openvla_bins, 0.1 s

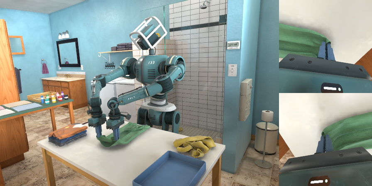R -246 257 1159, 7 97 21, 50 -22 84, 4. L -132 262 1102, 6 98 21, -50 21 -84, 4. Base. Camera 1382, -5 -98 -20

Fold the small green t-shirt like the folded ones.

130 120 130 125 128 128 15 131 121 131 126 128 131 16 128 128 128
